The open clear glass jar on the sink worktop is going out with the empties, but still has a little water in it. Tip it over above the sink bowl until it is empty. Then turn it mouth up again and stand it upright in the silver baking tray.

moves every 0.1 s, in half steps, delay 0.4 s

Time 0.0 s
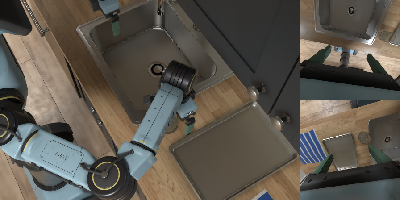C562 R511772380500600499451500587110e471727319 L457762462500600500550500413110e403723511

hold
R500504500503502501500
R498510501504506505500
R499522503509510509500
R499534503516518515500
R496546506522526523500
R496554506524532528500
R494560507525538535500
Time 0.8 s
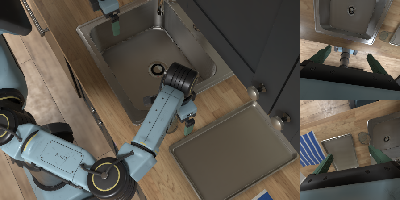C562 R511774380496600503454495589110e471728318 L457762463500600500550500413110e403723511

R495562509528542540500
R497560508527544543500
R497558508524546546500
R497554508520546548500
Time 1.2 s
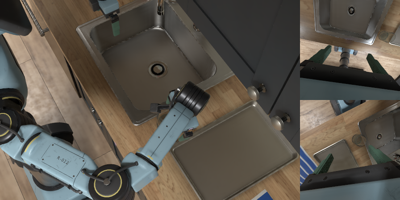C562 R510786382478595524481472594110e470735315 L457762462500600500550500413110e403723511

R499552507518546547500
R500550509515546546500
R502548508513546547500e499532503
R503546505514546549500e500530504
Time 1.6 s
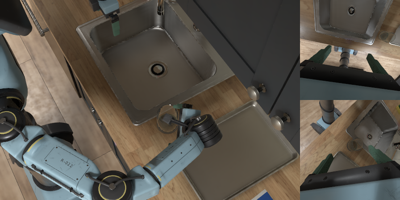C562 R509799384461577550526457586110e470743314 L457762462500600500550500413110e403723511

R504546505512548549500
R505544506509546547500
R504540505508540540500
R504532503507534534500
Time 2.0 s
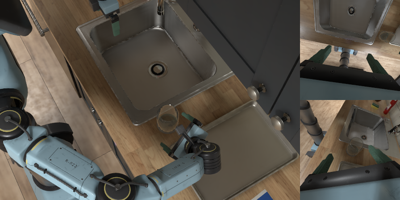C562 R509810385459555572568466565110e470751315 L457762462500600500550500413110e403723511

R505526502505530529500
R505518502503522521500
R501512502502512513500
R501508502501506506500
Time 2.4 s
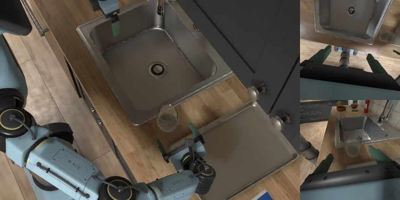C562 R510818386469539587592489537110e468758315 L457762462500600500550500413110e403723511

hold
R500500500
R499498498500500500500
hold
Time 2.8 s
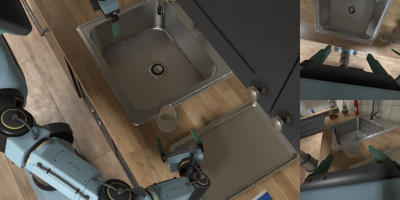C562 R511822386476534591597500526110e467760314 L457762462500600500550500413110e403723511

R498502505
R496508515
R491516528
R488522541
R485528553
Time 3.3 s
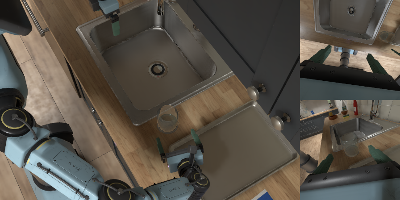C562 R511821386476534591597500526110e467760314 L457762462500600500550500413110e403723511

R483532563
R484530561e513514532
R487522553
R489514543
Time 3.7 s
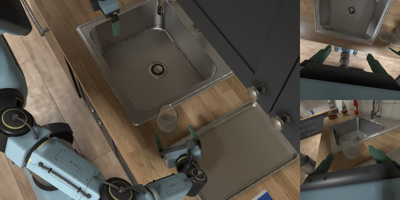C562 R509825394476534591597500526110e469763318 L457762462500600500550500413110e403723511

R490510531498500501460
R494506520498500501460
R497502512500500500460
R499502507500500500460
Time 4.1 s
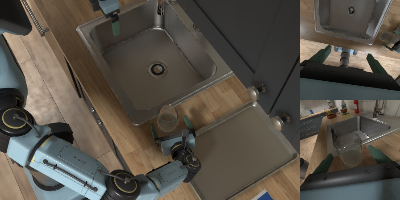C562 R505831406476534591597500526110e471766324 L457762462500600500550500413110e403723511

R499500503500500500490
R500500500500500500490
R500500500500500500490
hold
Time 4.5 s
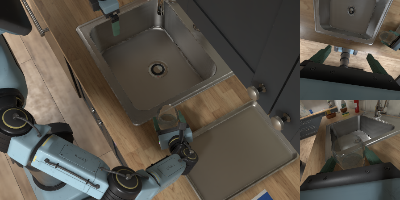C562 R504832410475534591597500526079e471767325 L457762462500600500550500413110e403723512

hold
hold
hold
R500496500
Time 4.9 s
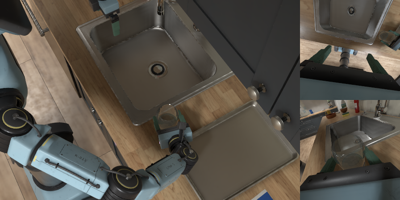C562 R504832411475534591597500526079e471767325 L457762462500600500550500413110e403723512

R500490500
R499478503
R498470505
R491464518502502499500
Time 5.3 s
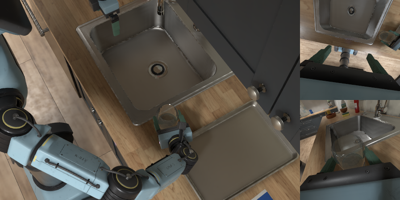C562 R504832411475534591597500526079e471767325 L457762462500600500550500413110e403723512

R484462532502504499500
R477462549500506500500
R469466566500508500500
R463474580500508500500e512490516
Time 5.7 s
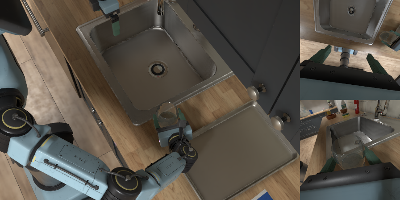C562 R504828412476535591597500526079e471764323 L457762462500600500550500413110e403723512

R458484589501510502500
R456490594501510502500
R454494595500510500500
R454498595500512500500
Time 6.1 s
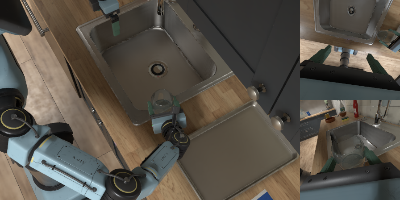C562 R498820424481534592598500521079e472761323 L457762462500600500550500413110e403723511

R454502595500512500500
R456504594500510500500
R457504591500510500500
R463502577500510500500
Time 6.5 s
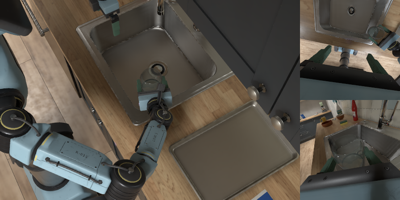C562 R488818445488534593599500513079e475765333 L457762462500600500550500413110e403723511

R469502561500508500500
R479500541
R489500523500502500500
R494500512
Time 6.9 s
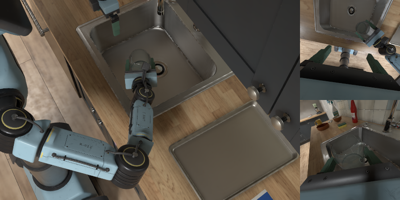C562 R478819465496534594600500505079e476772347 L457762463500600500550500413110e403723511

hold
hold
hold
hold
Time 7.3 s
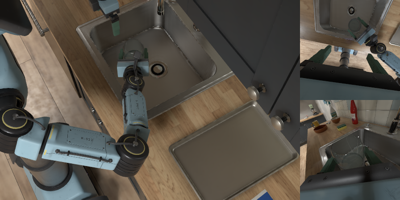C562 R474819474499535594600500501079e476774352 L457762463500600500550500413110e403723511

hold
hold
hold
hold
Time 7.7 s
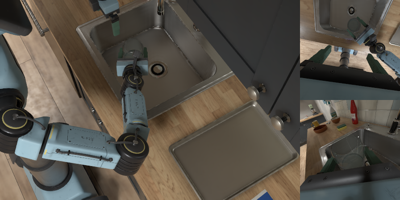C562 R474820474499535594600500501079e476774352 L457762463500600500550500413110e403723511

hold
R500500500501502506500
R500500500502506514500
R500500500504510527500
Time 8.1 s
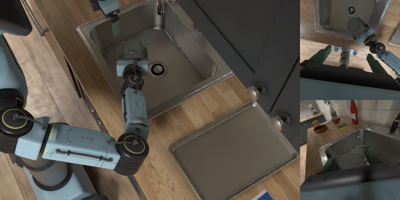C562 R474820474499535594600500501079e476774352 L457762463500600500550500413110e403723511

R500498500504514540500
R500498500503518554500
R500496500503520563500
R499498498506522568500
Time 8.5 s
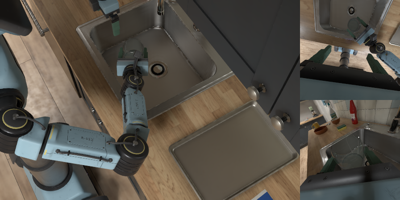C562 R474820474499534594600508498079e475776352 L457762463500600500550500413110e403723511

R499498498506522568500
R499500498505520566500
R502498499505518562500
R501498502504514556500
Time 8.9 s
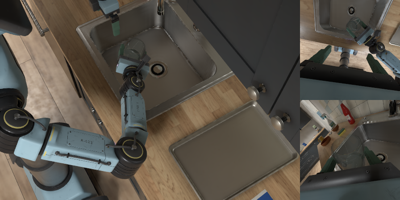C562 R474819474498531595586549486079e473780350 L457762463500600500550500413110e403723511

R501498502502514552500
R500498500503512547500
R497498499504512545500
R500498500502512546500
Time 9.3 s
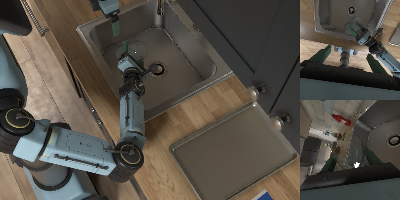C562 R474819474499527596549584477079e471783350 L457762462500600500550500413110e403723511

R498498501502510546500
R500498500504510545500
R500498500504510545500
R500498500504510545500
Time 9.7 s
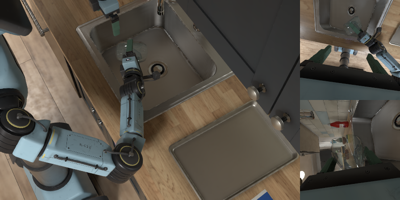C562 R474819474499524597512596476079e470784349 L457762462500600500550500413110e403723511

R500498500502510546500
R500500500503510549500
R500498500504510551500
R500498500502510552500e506490504
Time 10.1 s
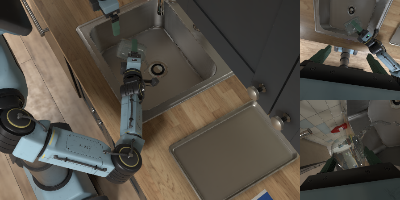C562 R474819474498522598476595478079e470785349 L457762462500600500550500413110e403723511

R500498500502510555500
R500500500502510552500
R500500500503508547500
R498498501502506537500
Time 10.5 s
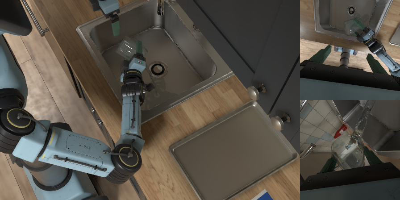C562 R474819474498519598441579483079e470784349 L457762462500600500550500413110e403723511

R498498501501504526500
R498500501501502517500
R500498500
R500498500501500502500
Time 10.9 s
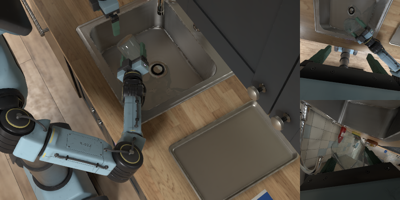C562 R474818474498517598415551490079e471782350 L457762462500600500550500413110e403723511

hold
hold
R499500498498500492500
R499500498499498479500
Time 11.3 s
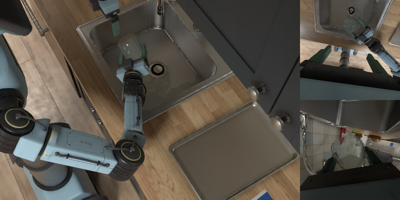C562 R474818474498517599410542491079e472781351 L457762463500600500550500413110e403723511

R500500500498494463500
R500500500498490448500
R500500500497486428500
R500502500496484416500
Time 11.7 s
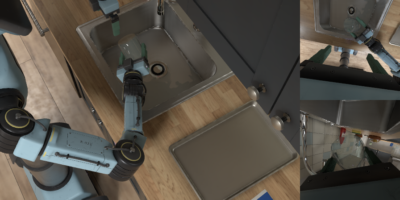C562 R474818474499517598412546491079e471783350 L457762463500600500550500413110e403723511

R500502500495482410500
R500500500495480405500
R502500499497478404500
R503500496496476407500
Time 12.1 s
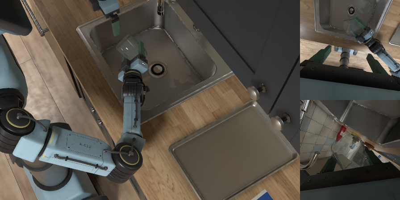C562 R474819474498520598443580482079e470785349 L457762463500600500550500413110e403723511

R506500490494478408500
R513500481494478408500
R523502469493478410500
R532500460493480415500
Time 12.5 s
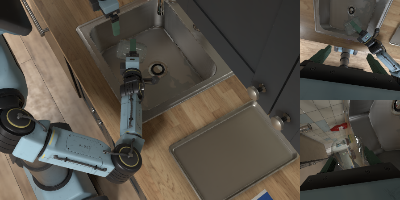C562 R474819474499525597514596476079e471783349 L457762463500600500550500413110e403723511

R541500447492482418500
R548500438491486425500
R554498432491492440500
R560500425491496453500
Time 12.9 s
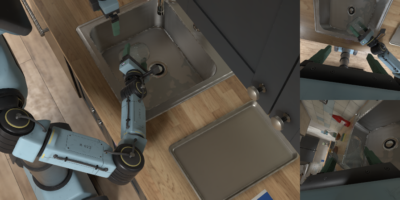C562 R478819469501530595576562480079e473778345 L457762462500600500550500413110e403723511

R565500418494502469500
R571500411496508482500
R574502408498512492500
R577502406499516498500e478486449
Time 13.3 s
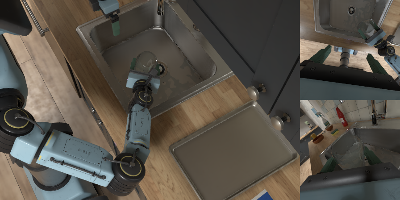C562 R489819454509534594598513486079e472772333 L457762462500600500550500413110e403723511

R575502407500516500500e480482454
R577500406500516500500
R575502405500516500500
R576502404500518500500
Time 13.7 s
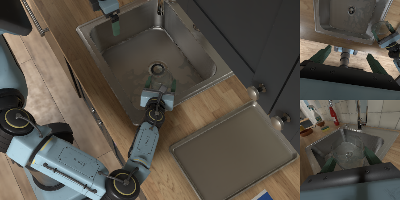C562 R505820435519535592598501479079e468769320 L457762462500600500550500413110e403723511

R574504408500516500500
R571506411500516500500
R565508418500514500500
R559514423500514500500
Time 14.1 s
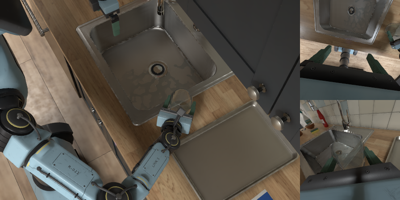C562 R522820413530535589595501467079e464766312 L457762462500600500550500413110e403723511

R552520433500512500500e503506505
R544524444500510500500e505508511
R535522457500508500500
R527524467500506500500
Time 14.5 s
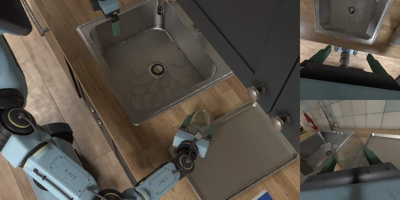C562 R538822394540535585590500457079e462766310 L457762462500600500550500413110e403723511

R517522479500504500500
R509520487
R506516493
R502510499
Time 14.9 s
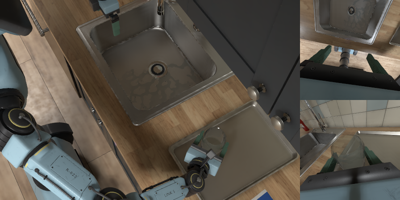C562 R547827383546535582587501451079e463769313 L457762462500600500550500413110e403723511

R501506502
R500504500
hold
hold
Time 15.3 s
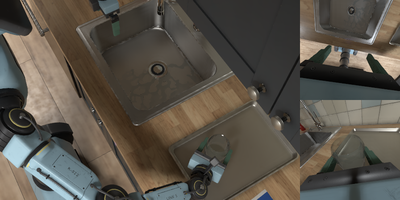C562 R549831380547535581587501450079e464771315 L457762462500600500550500413110e403723511

R500502500500500500531
hold
hold
R500500500
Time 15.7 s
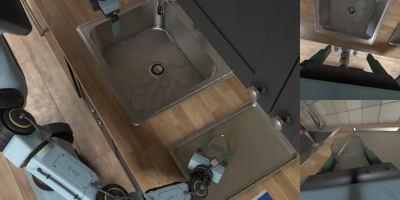C562 R549831380547535581587500450079e464772315 L457762462500600500550500413110e403723511

hold
hold
R498498496
R493496490
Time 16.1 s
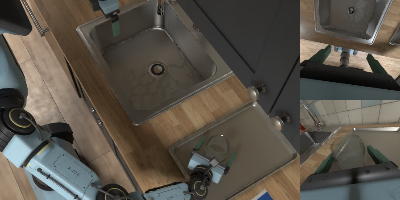C562 R549832380547535581587500450110e464772316 L457762462500600500550500413110e403723511

R487490477
R478484464
R471474452
R466464443
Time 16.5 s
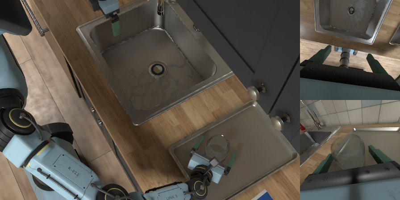C562 R548831380547535581587500450110e463772314 L457762463500600500550500413110e403723511

R462456434
R459446431
R460442435
R464446442
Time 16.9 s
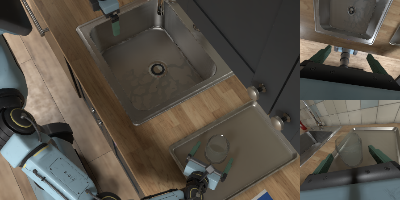C562 R543827371547535581586500450110e458765304 L457762462500600500550500413110e403723511

R471458454
R483472468
R491484482
hold
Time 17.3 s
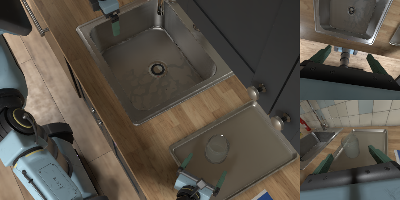C562 R535815356547535581586500450110e449751293 L457762462500600500550500413110e403723511

hold
hold
R500500500
hold
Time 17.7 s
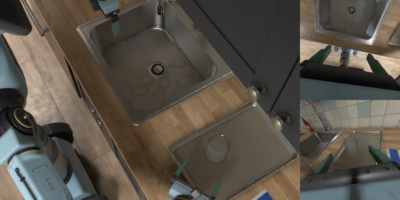C562 R531809350547535581586500450110e447746291 L457762462500600500550500413110e403723511

hold
hold
hold
hold
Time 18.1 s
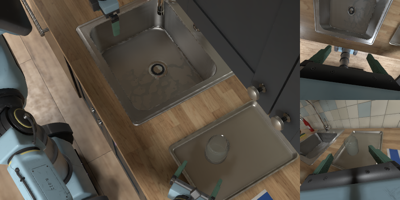C562 R531809350547535581587501450110e447746291 L457762462500600500550500413110e403723511

hold
hold
hold
hold
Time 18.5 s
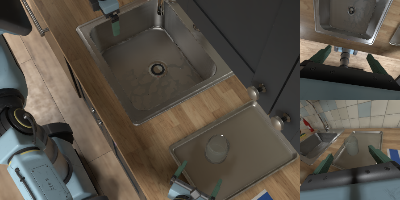C562 R531809350547535581587501450110e447746291 L457762462500600500550500413110e403723511

hold
hold
hold
hold
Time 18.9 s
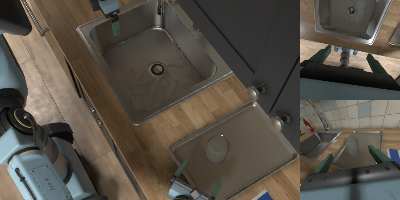C562 R531809350547535581587501450110e447746291 L457762462500600500550500413110e403723511

hold
hold
hold
hold
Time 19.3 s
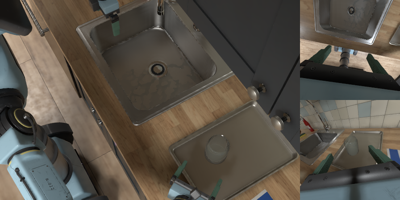C562 R531809350547535581587501450110e447746291 L457762462500600500550500413110e403723511

done
